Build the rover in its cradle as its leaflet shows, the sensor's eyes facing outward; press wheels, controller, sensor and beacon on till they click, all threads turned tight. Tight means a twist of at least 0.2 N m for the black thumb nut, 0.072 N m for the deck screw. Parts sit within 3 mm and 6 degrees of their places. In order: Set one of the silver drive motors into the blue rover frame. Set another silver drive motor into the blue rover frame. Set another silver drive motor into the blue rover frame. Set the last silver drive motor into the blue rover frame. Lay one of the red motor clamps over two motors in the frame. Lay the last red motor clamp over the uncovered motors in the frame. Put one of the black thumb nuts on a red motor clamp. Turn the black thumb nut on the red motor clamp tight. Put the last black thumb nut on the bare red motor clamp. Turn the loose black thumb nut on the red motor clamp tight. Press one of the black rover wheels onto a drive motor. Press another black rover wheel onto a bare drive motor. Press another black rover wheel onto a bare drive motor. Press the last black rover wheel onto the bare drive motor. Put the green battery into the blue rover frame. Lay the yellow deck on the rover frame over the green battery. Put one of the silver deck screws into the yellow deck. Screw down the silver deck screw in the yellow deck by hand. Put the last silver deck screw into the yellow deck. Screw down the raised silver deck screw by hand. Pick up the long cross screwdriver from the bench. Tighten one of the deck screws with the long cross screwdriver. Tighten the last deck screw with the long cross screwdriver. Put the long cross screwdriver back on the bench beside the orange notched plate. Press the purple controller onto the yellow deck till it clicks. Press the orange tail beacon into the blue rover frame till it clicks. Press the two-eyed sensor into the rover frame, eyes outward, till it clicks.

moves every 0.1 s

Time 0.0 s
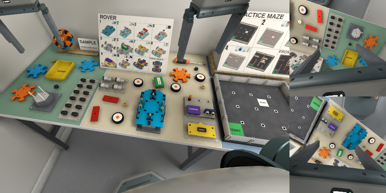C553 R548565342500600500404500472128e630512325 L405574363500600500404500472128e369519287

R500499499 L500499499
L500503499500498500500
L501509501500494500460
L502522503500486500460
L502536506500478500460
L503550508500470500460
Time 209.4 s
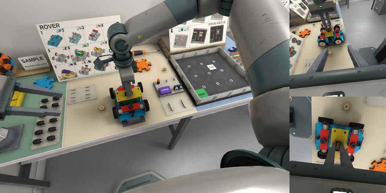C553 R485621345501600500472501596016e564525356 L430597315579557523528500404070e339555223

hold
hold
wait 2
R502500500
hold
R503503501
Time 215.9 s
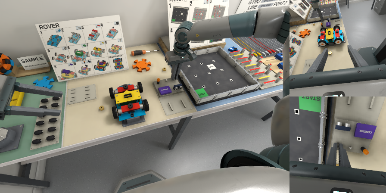C553 R545637386500600500404501471008e613540344 L430596315579557523528500404070e339555223

R501491499
R500486499
R498483496500498500500
R493482493500495500500
R483482484500487500500
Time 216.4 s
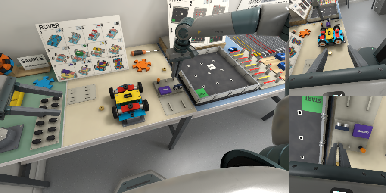C553 R544633386500600500405500469008e614538344 L430596315579557523528500404070e339555223

R472482475500479500500
R460483466500470500500e480490510
R453484459500464500500e472488513
R448485455500461500500e466487515
R447485453499460500500
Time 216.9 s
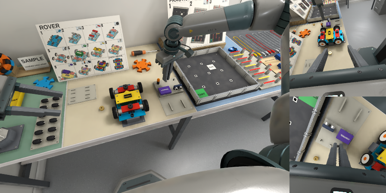C553 R529626373501600501424501435008e606534347 L430597315579557523528500404070e339556223

R447484453499460500500
R448484453499460500500
R448486453500460500500
R449488455500461500500e450492514
R454494459499465500500e452494512
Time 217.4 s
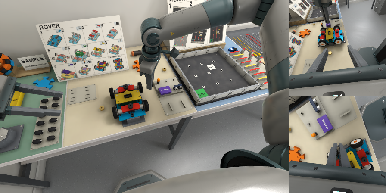C553 R507621354501600501471501404008e589530353 L430597315579557523528500404070e339556223

R462500466499471500500e457497509
R475505477499480501500
R486506486
R495504494500495501500
hold
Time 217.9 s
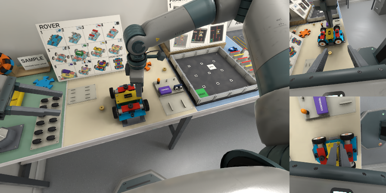C553 R497622345500600500499500400008e577529356 L430596315579557523528500404070e339555223

hold
R501500499
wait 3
R501500500
R501502500
R501504500
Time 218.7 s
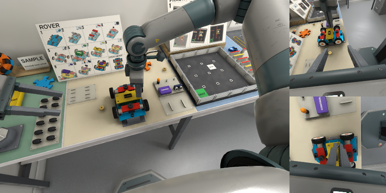C553 R497622345500600501499501400008e577530356 L430596315579557523528500404070e339555223

R501506499
R501507499
R501507499
R501505499
R501503499
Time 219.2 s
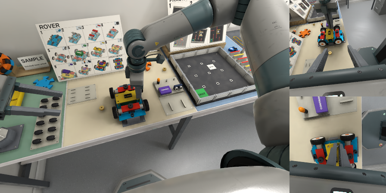C553 R496625345500600501499501400008e577532356 L430596315579557523528500404070e339555223

hold
hold
R501501499499512500505
R501501499499526500500
R501501499500545501500
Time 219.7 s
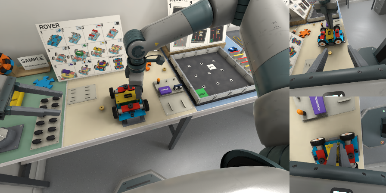C553 R496625345500600500489500401008e577532356 L430596315579557523528500404070e339555223

R501501499500560501500e500500500
R501501499500571500500
R501501499500576500500
R501501499500577500500e500500501
R501501499500577501500
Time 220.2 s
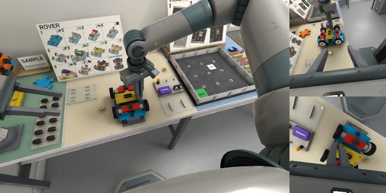C553 R497625345501600501413501450008e576532356 L430597315579557523528500404070e339555223

R501500499500576501500e500500500
R501500499500576501500
R501500499500575501500e501501500
R501500499500574501500
R501500499500574501500e500500500
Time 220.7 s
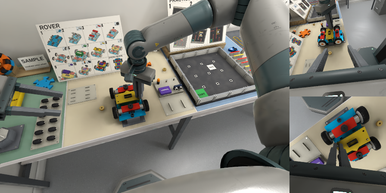C553 R497626345500600500414500551008e577532356 L430597315579557523528500404070e339556223

R501500499500573501500
R501500499500573500500e499498500
R501500499500573500500
R501500499500574500500e498498500
R501500499500574501500
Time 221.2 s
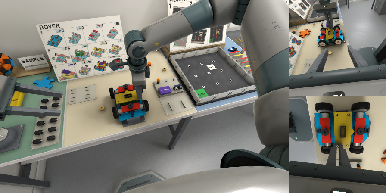C553 R497626345500600500499500600008e577531356 L430597315579557523528500404070e339556223

R501500499500573501500
R501500499500573501500e500500500
R500500499500573500500
R500500499500574500500e497497500
R500500499500574500500
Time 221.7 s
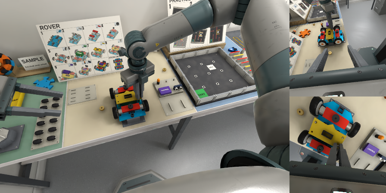C553 R497626345500600500585500552008e576531356 L430597315579557523528500404070e339556223

R500500499500573500500
R501500499500573500500e498499500
R501500499500573500500
R501500500500573500500
R501500500500573500500e498499500
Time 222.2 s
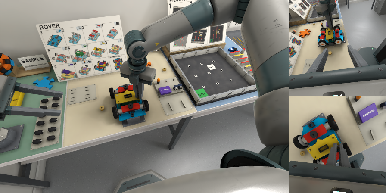C553 R497626345500600500589500454008e576530356 L430597315579557523528500404070e339555223

R501500500500570500500
R501500499500551500500
R501500499500529500500
hold
hold
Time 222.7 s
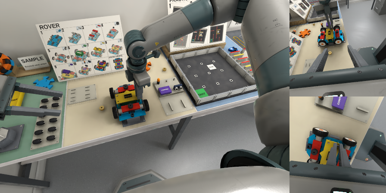C553 R497625345500600500543500410008e576529356 L430597315579557523528500404070e339555223

hold
hold
R501500499500500500510
hold
hold
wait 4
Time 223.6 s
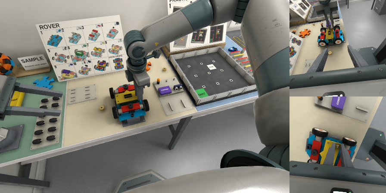C553 R497626344500600500542500409018e576530356 L430597315579557523528500404070e339555223

hold
R501499500500493500500
R501499500500482500500
R501499500500465500500e498499500
R501499499500448500500
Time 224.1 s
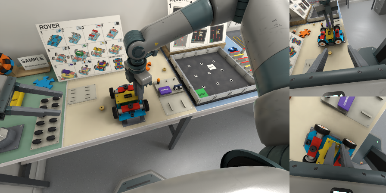C553 R496626345500600500562500422018e576530356 L430597315579557523528500404070e339555223

R501499499500436500500
R501499499500430500500e501503501
R502499500500427501500
R502499500500426501500e502502500
R502499499500426500500
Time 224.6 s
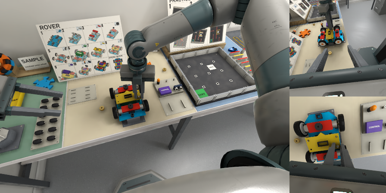C553 R497626345500600500600500509018e576531356 L430597315579557523528500404070e339556223

R501499499500426500500
R500499499500426500500e498500500
R501499500500426500500
R501499500500426500500
R501499499500426500500
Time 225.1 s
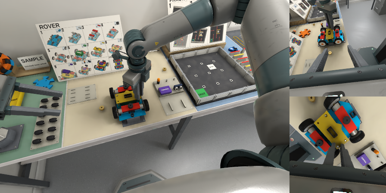C553 R497625345500600500543500590018e576530356 L430596315579557523528500404070e339555223

R501499499500426500500e501503501
R501499499500426500500
R501499499500426500500e499500500
R501500499500426500500
R501500499499426500500
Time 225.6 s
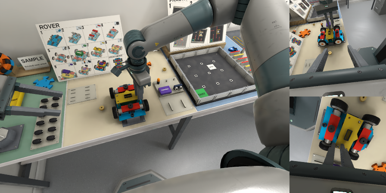C553 R497625345500600500444500583018e576531356 L430597315579557523528500404070e339555223

R501499500499426500500e501503501
R501499500500426500500
R501499499500426500500e501500501
R501500499500426500500
R501499499500426500500e500500500
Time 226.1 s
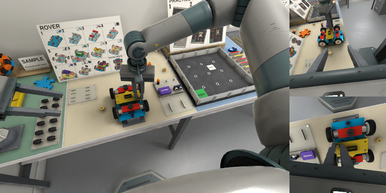C553 R497626345500600500400500493018e577533356 L430597315579557523528500404070e339556223

R501499499500426500500
R501499499500426500500
R501499500500426500500e499500500
R501500500500425500500
R501499500500425500500
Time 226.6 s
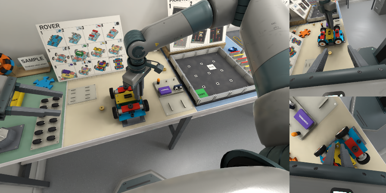C553 R496626345500600500456500410018e577532356 L430597315579557523528500404070e339555223

R501499499500433500500
R502499499500454500500
hold
R501499499500491500500
hold
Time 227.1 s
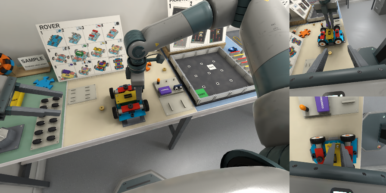C553 R497625345500600500505500400018e577533356 L430597315579557523528500404070e339555223

hold
hold
R501500500500512500488e499498500
R501500500500526500500
R501499499500545500500
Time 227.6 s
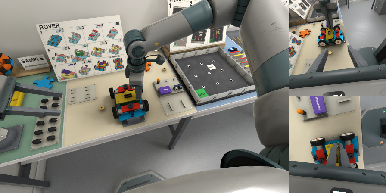C553 R497625345500600500489500401008e577533356 L430597315579557523528500404070e339555223

R501499500500559501500e501500500
R501499500500568501500
R501499500500572501500e501499500
R501499500500573500500
R501499500500574500500e500499500
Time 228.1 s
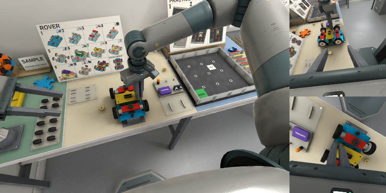C553 R497626345500600500413500451008e577533356 L430597315579557523528500404070e339556223

R501499500500574500500
R501499500500574500500e501499500
R501499500500574501500
R501499500500574501500e501499500
R502499500500574501500
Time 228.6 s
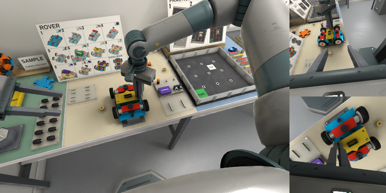C553 R497626345499600500414500551008e577533356 L430597315579557523528500404070e339556223

R502499500500574500500e501498500
R502499500500574500500
R502499500500574500500e499498500
R502499500500574500500
R502499500500575500500e500498500
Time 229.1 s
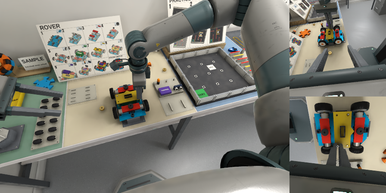C553 R497626345500600500500500600008e577532356 L430597315579557523528500404070e339556223

R502499499500575500500
R502499499500574500500e498496499
R502499499500574500500
R502499499500574500500
R502499499500574500500
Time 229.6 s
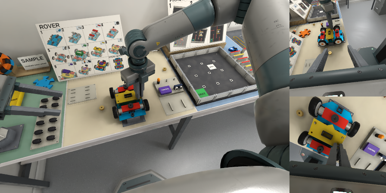C553 R497625345499600500587500550008e577530356 L430596315579557523528500404070e339555223

R502499499500574500500e497498500
R501499499500574500500
R501499499500574499500
R501499499500574499500
R501499499500574500500e496497500
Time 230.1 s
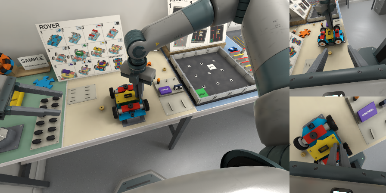C553 R497625345500600500587500451008e577530356 L430596315579557523528500404070e339555223

R501499499500574500500
R501499499500558500500
R502499499500535500500
hold
hold
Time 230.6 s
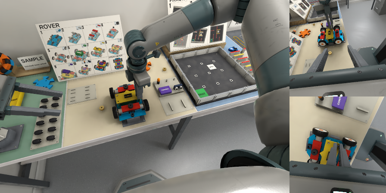C553 R497625345500600501543501409008e576529356 L430596315579557523528500404070e339555223

hold
hold
R502499499499500500510
hold
hold
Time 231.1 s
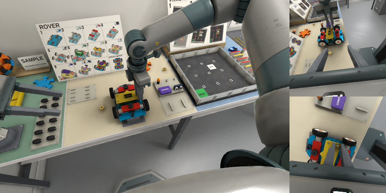C553 R497625345500600500542500409018e576530356 L430596315579557523528500404070e339555223

R501499499
R500499499500496500500
R500499499501485500500
R501499499501471500500
R501499499500453500500e500502501
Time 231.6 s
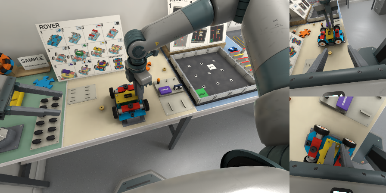C553 R497625345500600500559500419018e576530356 L430596315579557523528500404070e339555223

R502500500500439500500
R501500500500431500500e500502501
R501500500500427500500
R501499500500426500500e500501500
R501499499500426500500
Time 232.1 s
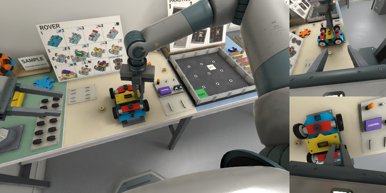C553 R497626345500600500600500503018e576531356 L430597315579557523528500404070e339555223

R501499499500426501500e502502500
R501499499500426501500
R501499500500426501500e501501500
R501500500501426500500
R501499500501426500500
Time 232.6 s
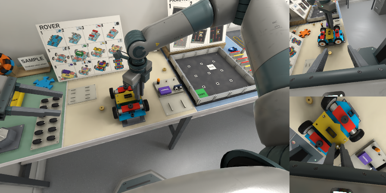C553 R497626345500600500548500588018e577531356 L430597315579557523528500404070e339555223

R501499499500426500500e499500500
R502499499500426500500
R502499499500426500500
R501499499500426500500
R501500499500426500500e500503501
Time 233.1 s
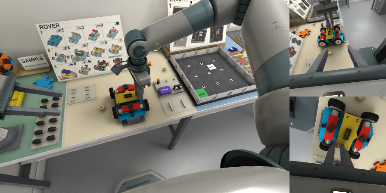C553 R497625345500600500449500586018e577532356 L430597315579557523528500404070e339555223

R501500500500426500500
R501500500500426500500e498499500
R501499499500426500500
R501499499501426500500
R501499499501426500500e499500500
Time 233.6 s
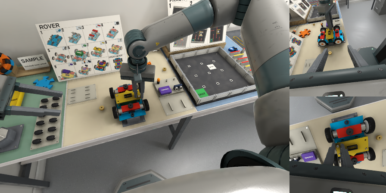C553 R497625345500600500400500499018e577532356 L430596315579557523528500404070e339555223

R501499499500426500500
R501499500500426500500
R501499500500426500500e501503501
R501500500500426500500
R501500499500426500500e500500501
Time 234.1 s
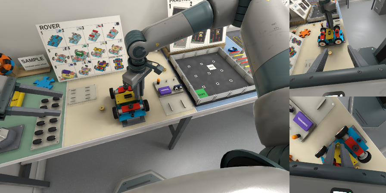C553 R497626345500600500450500413018e577533356 L430597315579557523528500404070e339556223

R501500499501428500500
R501499499501447500500
R501499499501469500500
hold
hold
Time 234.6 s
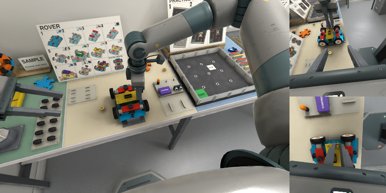C553 R497626345500600501505501400018e577533356 L430598315579557523528500404070e339556223

hold
hold
R501499499500512500489
R501499499500526500500
R501499500500545500500e499499500
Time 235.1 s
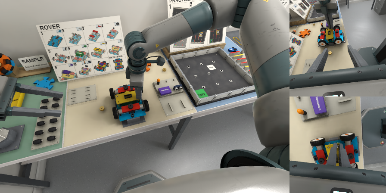C553 R497626345500600501489501401008e577534356 L430598315579557523528500404070e339556223

R502499499500559500500
R502499499500568500500e500499500
R502499499500572500497
R502499499499574500500e499499500
R502499499499574500500
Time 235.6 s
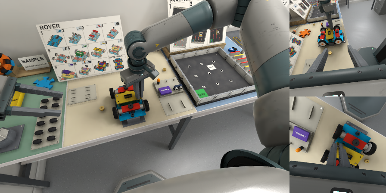C553 R497626345500600500412500452008e577533356 L430597315579557523528500404070e339556223

R502499499500574500500
R502499499500574499500e498498500
R501499499500574499500
R501499499500574499500
R501499499500574500500e499498500
